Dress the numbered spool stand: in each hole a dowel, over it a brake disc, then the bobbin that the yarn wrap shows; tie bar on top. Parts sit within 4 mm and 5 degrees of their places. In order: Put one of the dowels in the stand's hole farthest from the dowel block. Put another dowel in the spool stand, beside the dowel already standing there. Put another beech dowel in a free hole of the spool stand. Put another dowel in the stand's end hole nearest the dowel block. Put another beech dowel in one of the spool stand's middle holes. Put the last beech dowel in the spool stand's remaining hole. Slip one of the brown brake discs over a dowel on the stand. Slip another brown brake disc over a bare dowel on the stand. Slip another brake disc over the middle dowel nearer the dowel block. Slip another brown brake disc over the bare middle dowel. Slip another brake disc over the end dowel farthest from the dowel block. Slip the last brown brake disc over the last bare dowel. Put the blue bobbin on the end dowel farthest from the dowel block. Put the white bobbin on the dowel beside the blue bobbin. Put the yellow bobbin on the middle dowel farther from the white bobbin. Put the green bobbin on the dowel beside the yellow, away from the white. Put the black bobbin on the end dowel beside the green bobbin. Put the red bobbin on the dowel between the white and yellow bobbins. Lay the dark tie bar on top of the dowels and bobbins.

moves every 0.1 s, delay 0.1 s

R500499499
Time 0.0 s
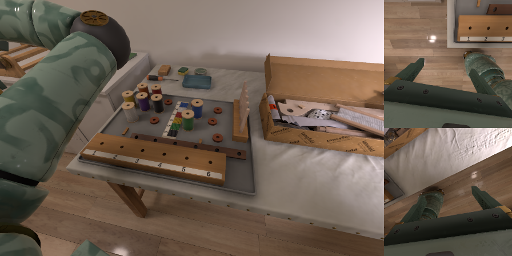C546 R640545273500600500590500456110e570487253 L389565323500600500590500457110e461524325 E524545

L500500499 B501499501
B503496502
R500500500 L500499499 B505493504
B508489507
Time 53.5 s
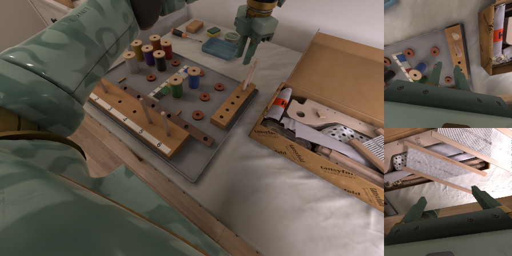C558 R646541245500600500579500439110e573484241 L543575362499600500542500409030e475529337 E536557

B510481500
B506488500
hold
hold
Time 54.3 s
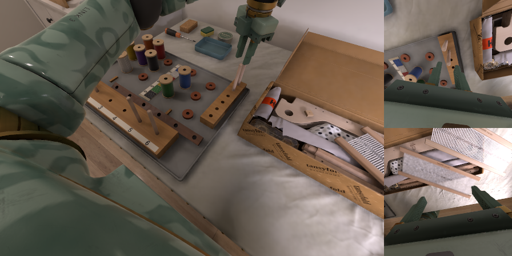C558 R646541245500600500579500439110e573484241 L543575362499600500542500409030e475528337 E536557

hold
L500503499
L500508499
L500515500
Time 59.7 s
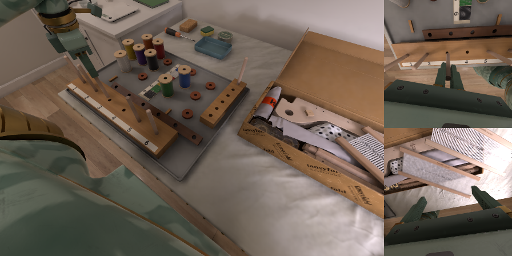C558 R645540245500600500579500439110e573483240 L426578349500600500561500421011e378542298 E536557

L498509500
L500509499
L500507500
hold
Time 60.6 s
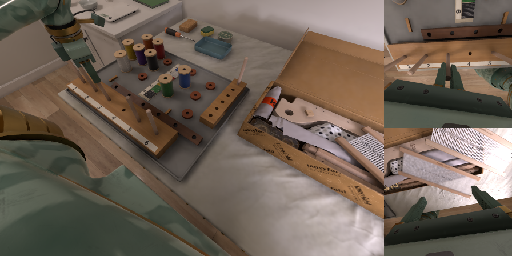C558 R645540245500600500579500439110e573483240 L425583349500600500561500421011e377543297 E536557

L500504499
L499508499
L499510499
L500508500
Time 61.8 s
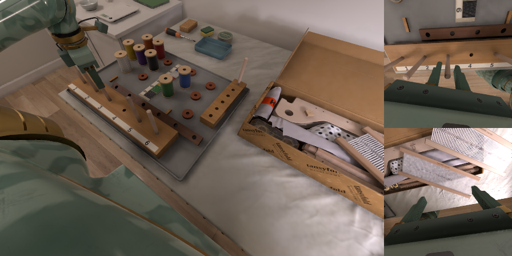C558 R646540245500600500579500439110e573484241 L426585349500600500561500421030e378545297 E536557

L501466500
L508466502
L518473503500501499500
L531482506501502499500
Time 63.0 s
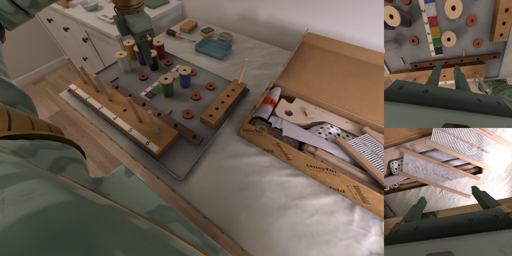C557 R646541245500600500579500439110e573484241 L473570357505600503554500416030e405531329 E536557

L554500510502503497500
L553500510502503497500
L553500510502503497500
L553500510502503497500
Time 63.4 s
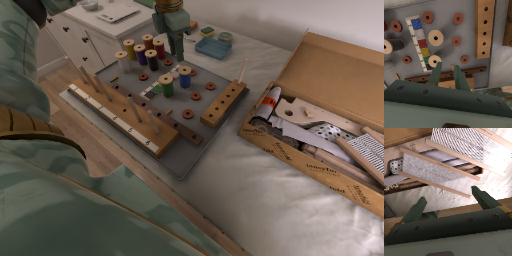C558 R646541245500600500579500439110e573484241 L497571361508600505550500413030e424528338 E536557

L553500510502503497500
L553500510502503497500
L553500510502503498500
L553499510502503498500
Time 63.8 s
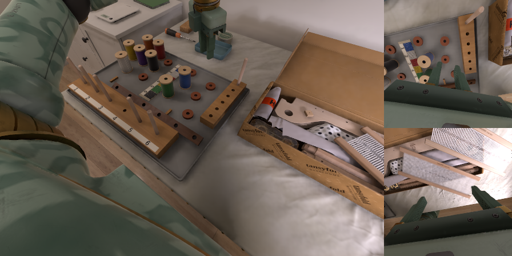C558 R646541245500600500579500439110e573484241 L520571365511599505546500411030e445528342 E536557

L552499510502502497500
L551501510502502497500
L547502509502503498500
L539504508502502498500
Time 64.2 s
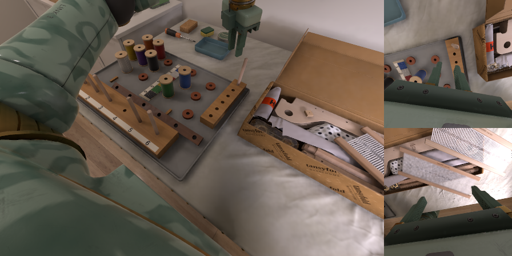C558 R646541245500600500579500439110e573484241 L542572369514599506543499410030e468529340 E536557

L527507506502501498500
L515506504
L506504502501501499500
L501502501
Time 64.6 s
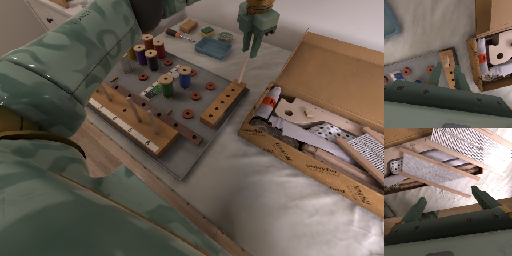C558 R646541245500600500579500439110e573484241 L550575370516599507541500409030e476531337 E536557

hold
hold
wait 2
L499503500
L499508501
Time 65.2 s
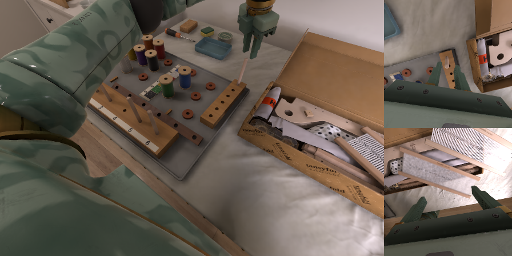C558 R646541245500600500579500439110e573484241 L550575370516598507541500409030e476531338 E536557

L499516501
L499521500
L499523500
L499521500
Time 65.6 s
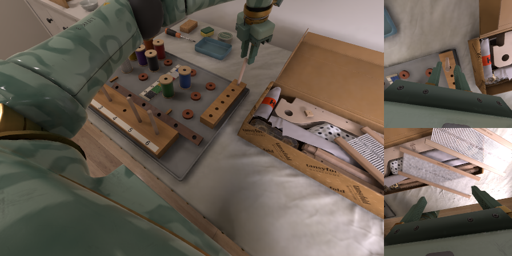C558 R646541245500600500579500439110e573484241 L550583371516598507541500409030e475536338 E536557

L499516499
L499509499
L499504500
hold
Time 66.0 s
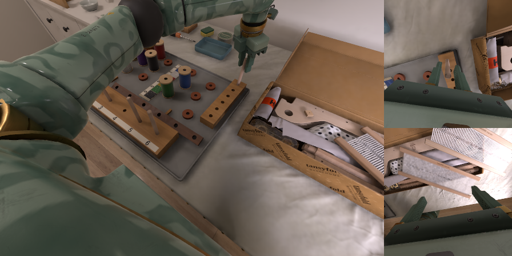C558 R646541245500600500579500439110e573484241 L550589371516598507541500409030e475539338 E536557

hold
L500499499500500500470
hold
hold
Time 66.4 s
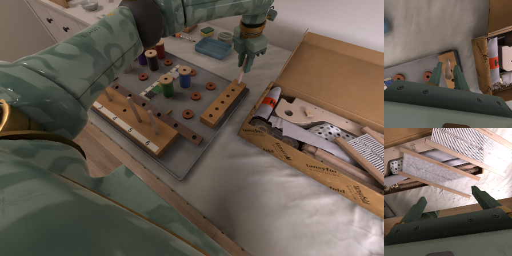C558 R646541245500600500579500439110e573484241 L550589371516598507541500409011e475539338 E536557

hold
L499498500
L499493500
L499486500
L499475500
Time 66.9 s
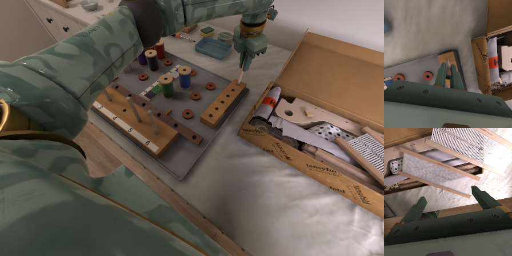C558 R646541245500600500579500439110e573484241 L550587371516598507541500409011e475537338 E536557

L498466499
L490467496501499500500e489479503
L480473493500498500500
L467484489499498500500
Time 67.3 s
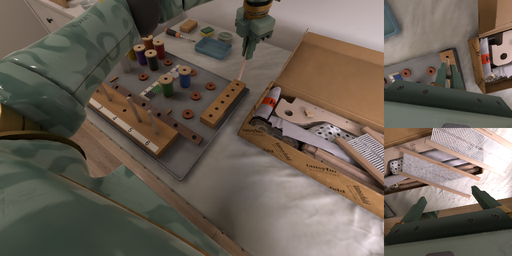C557 R646541245500600500579500439110e573484241 L547574370516598508542501409011e469529340 E536557

L456493486499498500500
L450499483499497500500
L447500482499497501500
L447501482499497501500
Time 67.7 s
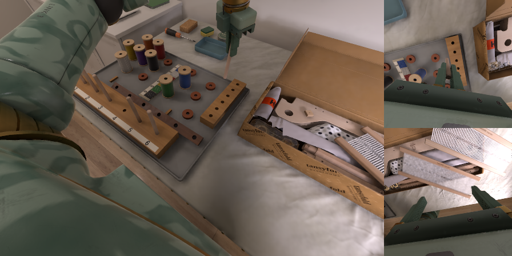C558 R646540245500600500579500439110e573484241 L528571364516598509546500411011e447528342 E536557

L448501482499497501500
L448501482499497501500
L447501483499496500500
L447501483499496500500
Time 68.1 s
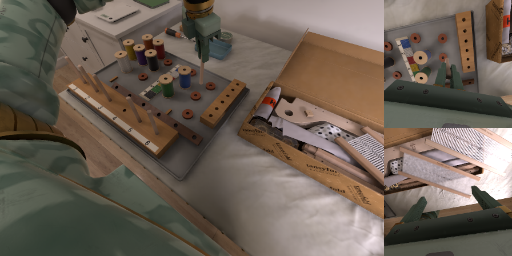C558 R646540245500600500579500439110e573484241 L506571357516598509550500413011e424529338 E536557

L447501482499497501500
L448501482499497501500
L448500482499497501500
L448500482499497501500
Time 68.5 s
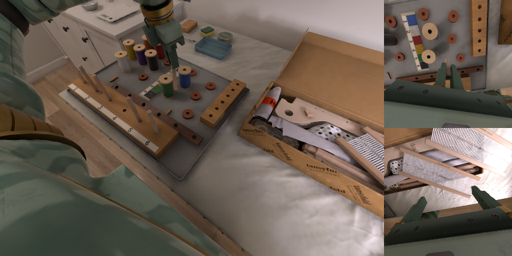C558 R646541245500600500579500439110e573484241 L483572350515598510554500416011e403532328 E536557

L448501483499497500500
L447501483500497500500
L448501482500497501500
L452502483499497501500
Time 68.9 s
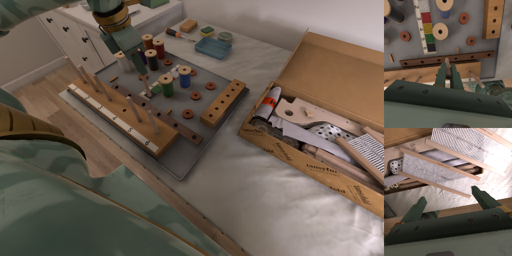C558 R646540245500600500579500439110e573484241 L460572343515598511558500418011e385537310 E536557

L457504485e475514458
L467508489499498501500e482513466
L478511492e489510476
L488510496
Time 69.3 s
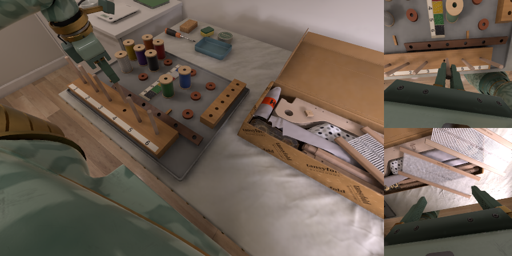C557 R646540245500600500579500439110e573484241 L444575338514598511561500421011e377542296 E536557

L496507498500500500500
hold
hold
hold
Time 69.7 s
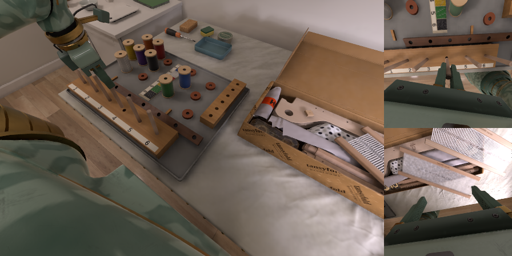C558 R646540245500600500579500439110e573484241 L442577338514598511561500421011e376542294 E536557

L499500500
hold
hold
hold
L500503500
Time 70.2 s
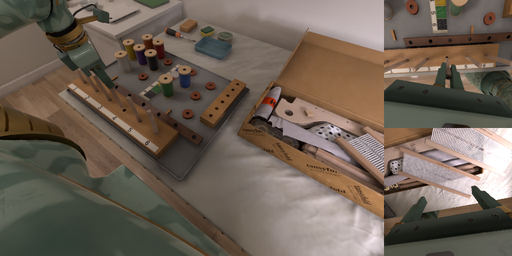C558 R646540245500600500579500439110e573484241 L442577338514598511561500421011e376542294 E536557

L500507500
L499509499
L499510499
L500509499
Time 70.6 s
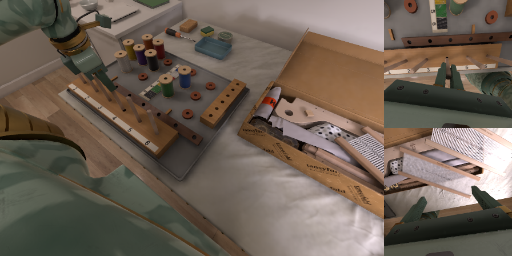C558 R646540245500600500579500439110e573484241 L442581338514598511561500421011e376543293 E536557

L500507500
L500504500
hold
hold
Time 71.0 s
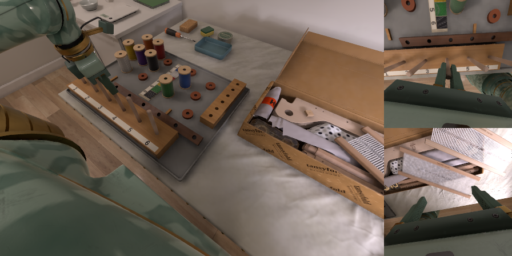C558 R646540245500600500579500439110e573484241 L442583338514598511561500421011e375543292 E536557

hold
L500501499
L500504499
L500508499
L499510500e500507499
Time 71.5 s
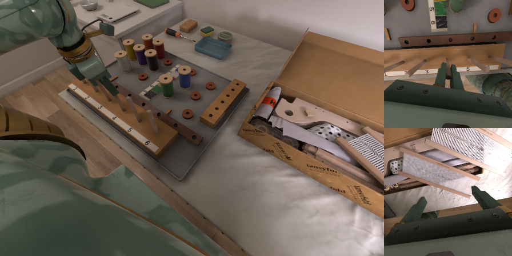C558 R646540245500600500579500439110e573484241 L442585338514598511561500421011e375544292 E536557

L499509500e500506498
L500505499500500500519
L500502499
hold
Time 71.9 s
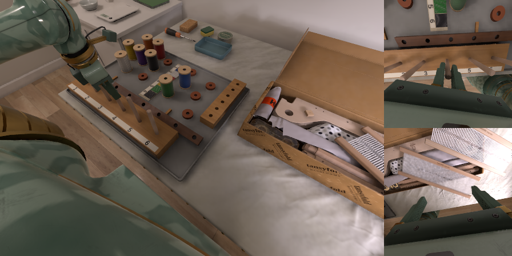C558 R646540245500600500579500439110e573484241 L442588338514598511561500421030e375545291 E536557

hold
L500499500
L500493500
L500485500
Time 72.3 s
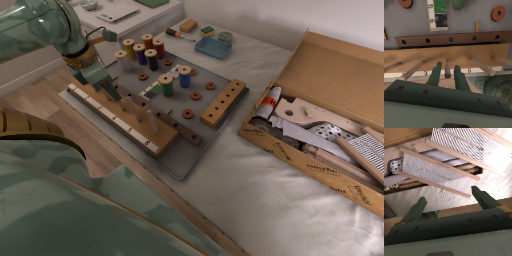C558 R646540245500600500579500439110e573483241 L442587338514598511561500421030e375545292 E536557

L500474500
L502465501
L510469504500499501500
L519479508499498501522
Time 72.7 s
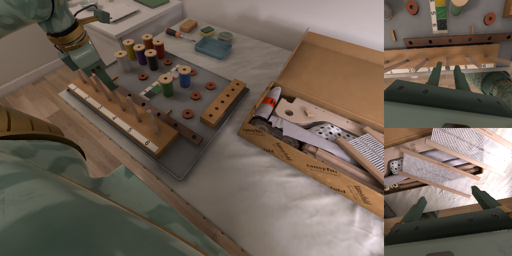C557 R646540245500600500579500439110e573484241 L444574338513598511561500421030e377540297 E536557

L531494513498497502500
L542505517498497503500
L548511519498496503500
L550514519498496502500
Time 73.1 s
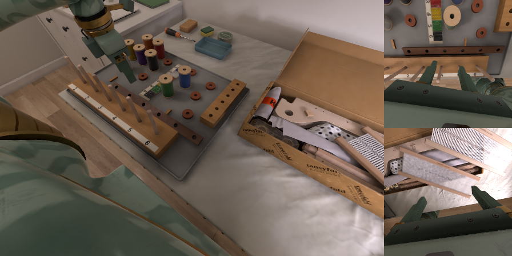C558 R646540245500600500579500439110e573484241 L460575345509599508565500424052e389535316 E536557

L549515519498496502500e543492542
L549514519498496502500
L549513519499496503500
L549515519499496503500
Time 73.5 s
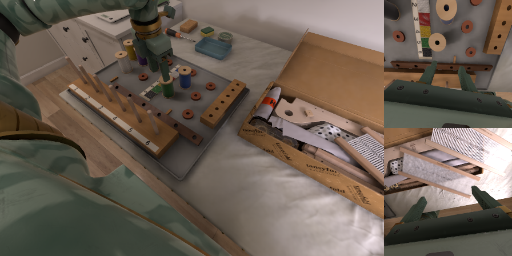C557 R646541245500600500579500439110e573484241 L482582353504600504569500428052e411534333 E536557

L548515520498496502500
L545515519498497501500
L538515515499497501500
L528515511500498501500
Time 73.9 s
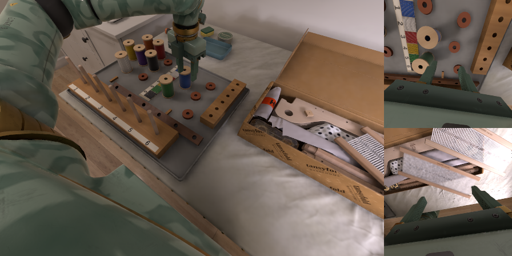C558 R646541245500600500579500439110e573484241 L502589360501600500573500432052e432535341 E536557

L515512506
L506508503
L501504501
L500501500500499500500
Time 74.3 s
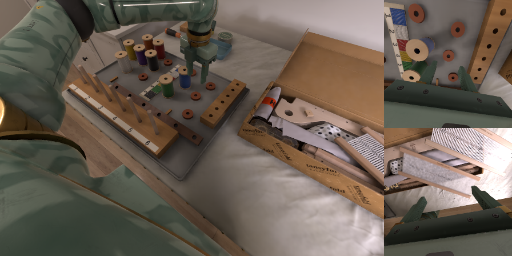C558 R646541245500600500579500439110e573484241 L506593362500600500573500432052e437537342 E536557

hold
L499499500
hold
hold
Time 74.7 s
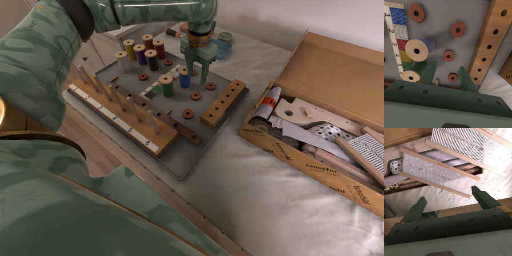C558 R646541245500600500579500439110e573484241 L506593362500600500574500433052e437537342 E536557

hold
L500504499
L499509499
L499517499500501500500
L499524499
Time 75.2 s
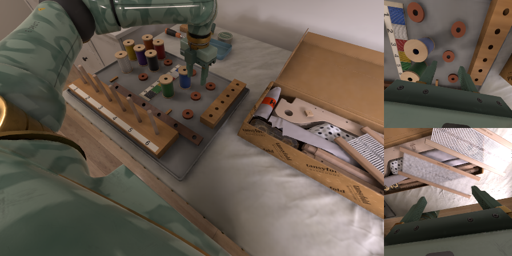C558 R646541245500600500579500439110e573484241 L506596362500600500574500433052e437539342 E536557

L499528498
L500530498
L500529499
L500526499
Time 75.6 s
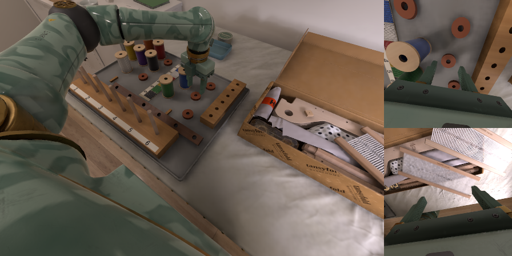C558 R646541245500600500579500439110e573484241 L506608362500600500574500432052e438545342 E536557

L500518499
L500511499e500502500
hold
hold
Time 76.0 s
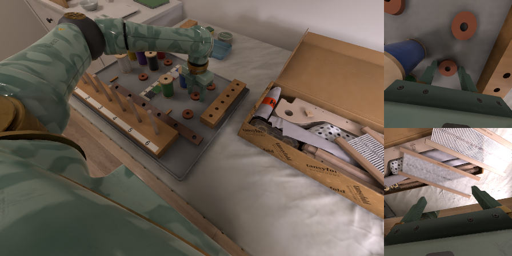C557 R646540245500600500579500439110e573484241 L506615362500600500574500432052e438547342 E536557

L499502500500500500500
hold
L499501500500500500483
hold
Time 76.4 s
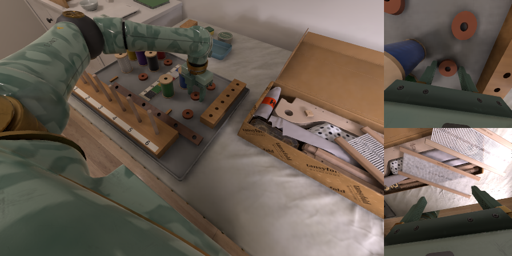C557 R646540245500600500579500439110e573484241 L506615362501600500574499432052e438547342 E536557

hold
L499501500
L499498500
L499493500500500501490
L498483499
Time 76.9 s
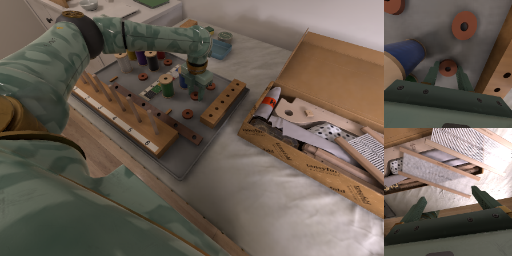C558 R646540245500600500579500439110e573484241 L506614362500600500574500432040e437546341 E536557

L494472496
L487467490500499500500
L478468483500498500500
L471470477500497500500
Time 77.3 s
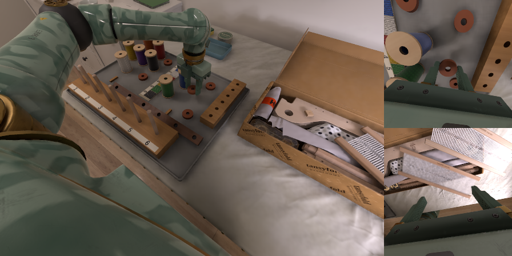C558 R646540245500600500579500439110e573484241 L500601358501600501574500433040e430540340 E536557

L467472474500497500500
L464473473499497501500
L463474472499497501500
L464474472499498501500
